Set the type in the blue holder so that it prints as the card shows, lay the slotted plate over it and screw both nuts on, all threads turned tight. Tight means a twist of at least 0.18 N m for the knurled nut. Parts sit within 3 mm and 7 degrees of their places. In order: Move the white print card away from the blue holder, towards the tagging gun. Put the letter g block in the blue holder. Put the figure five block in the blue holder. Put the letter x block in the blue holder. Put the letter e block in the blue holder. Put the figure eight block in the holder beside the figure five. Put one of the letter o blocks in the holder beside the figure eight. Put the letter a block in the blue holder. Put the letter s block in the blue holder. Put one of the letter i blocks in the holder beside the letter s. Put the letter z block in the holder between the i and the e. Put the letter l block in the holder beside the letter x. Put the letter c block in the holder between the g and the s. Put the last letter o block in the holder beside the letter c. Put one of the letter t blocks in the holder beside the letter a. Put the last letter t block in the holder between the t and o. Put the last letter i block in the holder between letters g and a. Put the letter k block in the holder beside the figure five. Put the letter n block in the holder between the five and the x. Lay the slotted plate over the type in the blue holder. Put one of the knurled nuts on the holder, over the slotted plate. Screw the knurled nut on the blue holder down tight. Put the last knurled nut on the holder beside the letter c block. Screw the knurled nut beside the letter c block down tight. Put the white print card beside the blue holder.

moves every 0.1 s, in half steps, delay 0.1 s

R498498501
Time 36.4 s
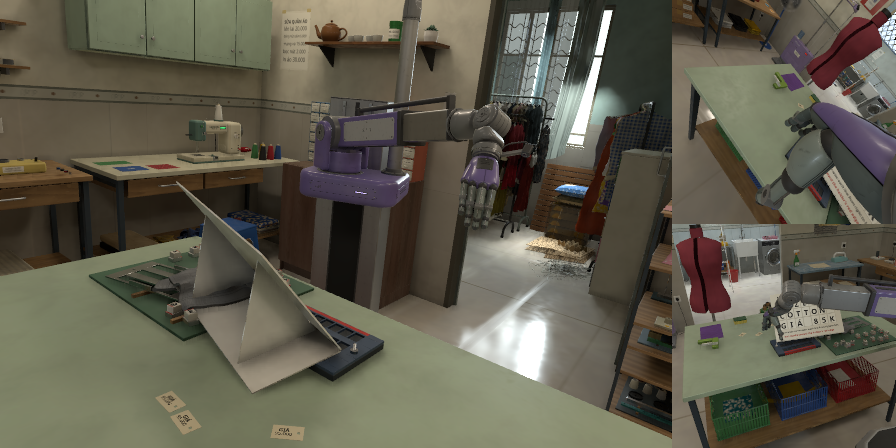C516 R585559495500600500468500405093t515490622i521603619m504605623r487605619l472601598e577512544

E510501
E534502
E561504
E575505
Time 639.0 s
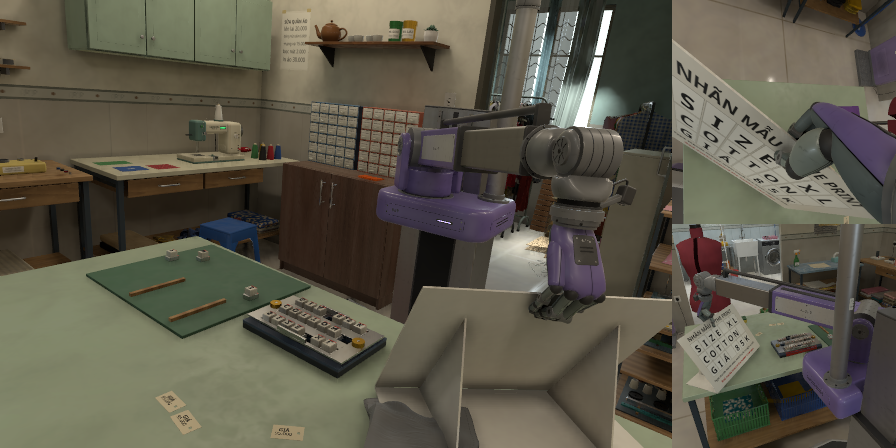C516 R587570405490586549512550414000t514541621i519553620m501553623r488553619l473554607e583515429

R495482528489500498500
R495478533486500498500i501482492m504487493l500499500
R494474539484500499500
R495474541482500498500
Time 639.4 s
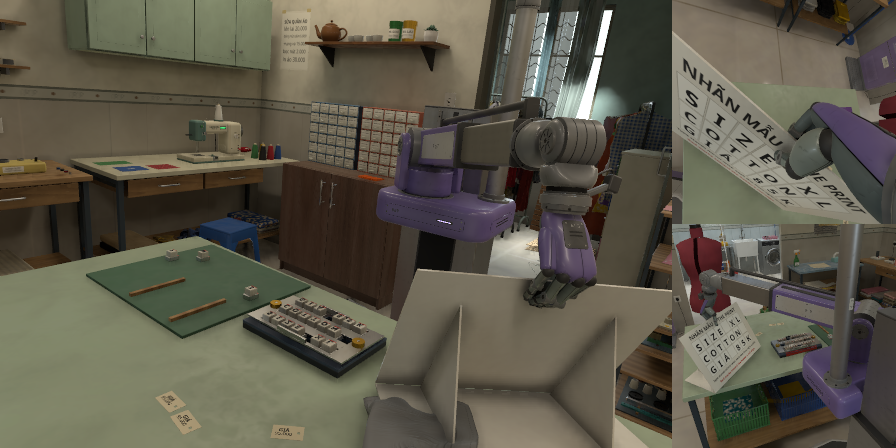C516 R586566411492590542512543410000t514541621i519553621m501553623r488553619l473553607e581513438

R494472543482500498500r500498499l500499500
R494470543483500497500
R496466535486500498500
R496462525490500500500
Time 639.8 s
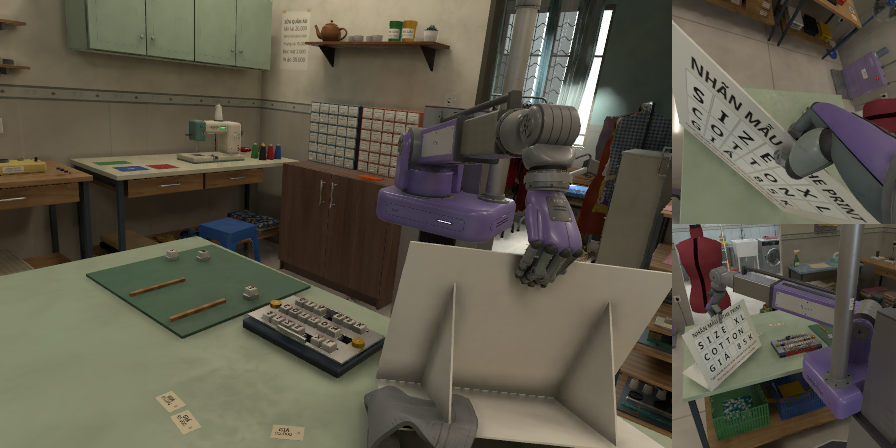C516 R585561418493595530513531406000t515541621i519554621m501552623r488552618l473552607e580510453

R498456514496500501500
R500446507
R500434503
R498424501t504532481r500500501l500499500
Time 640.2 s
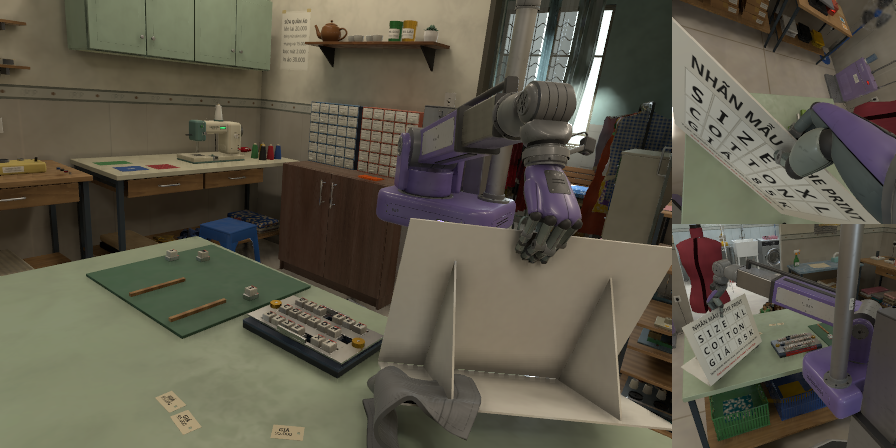C516 R585552421493596527513527405000t515541621i519554621m501552623r488552618l473552607e579503458

R498410501
R500404503
R500404503m504487493r500497499l500499500
R500408503
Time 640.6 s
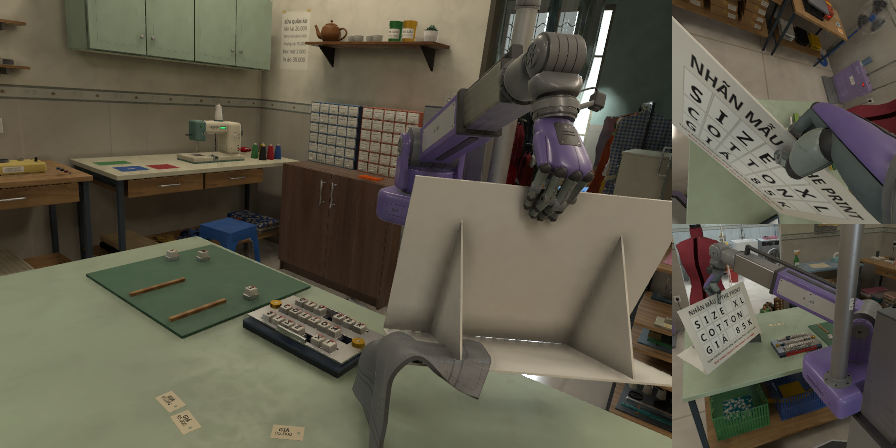C516 R585534421493596527513527405000t514541621i519554621m501552623r487552620l473551606e579488457

R500414503
R500426503
R498438501
R498450501
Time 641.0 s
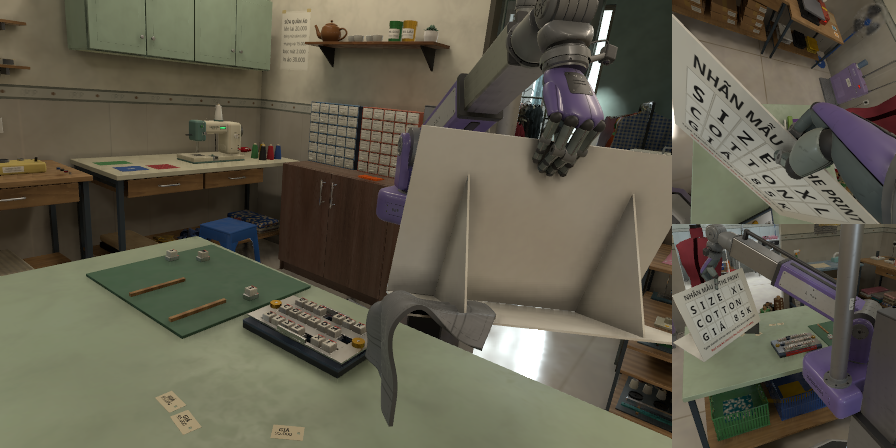C516 R585518421493596527513528405000t514541621i519554621m501552623r487551619l473551606e579473456

R500464503
R500476503
hold
hold
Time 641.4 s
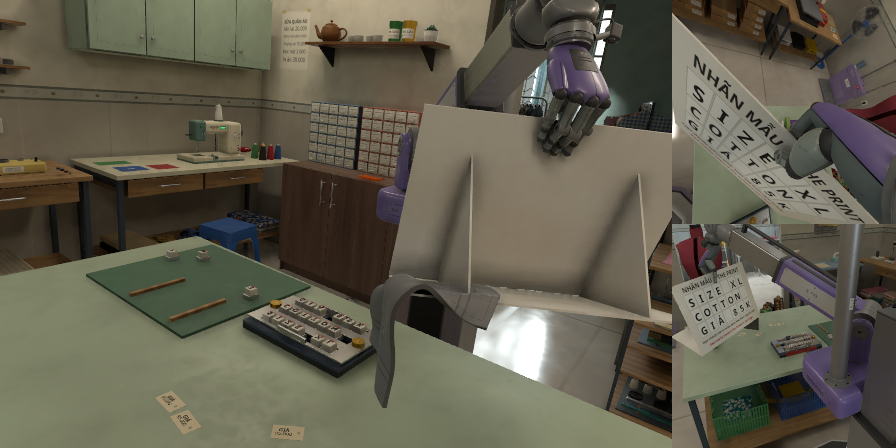C516 R585511420493596527513528405000t514541621i519554621m501552623r487551619l473551606e579467456

hold
hold
hold
hold
